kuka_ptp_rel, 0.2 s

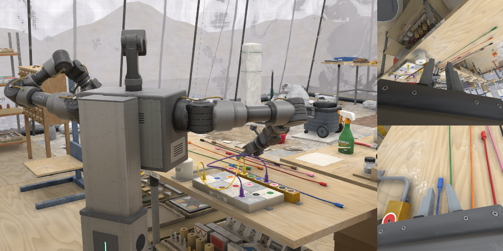R joints 89 47 -115 86 -17 29 -112, 617 -219 62, 20 76 -61, 96 -27 -1, 24. L joints 130 85 -79 138 -81 36 72, 356 362 324, 37 -47 -80, 93 16 34, 24. Torso joints 734. Base. Camera -1325 -882 659, 88 42 -21, 43 -90 -2

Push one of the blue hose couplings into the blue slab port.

R: PTP_REL {A1 -1.68, A2 3.20, A3 1.86, A4 8.66, A5 1.71, A6 -13.35, A7 5.41}
R: GRIP(24.7)
L: PTP_REL {A1 0.13, A2 0.01, A3 0.11, A4 0.18, A5 -0.01, A6 0.12, A7 0.21}
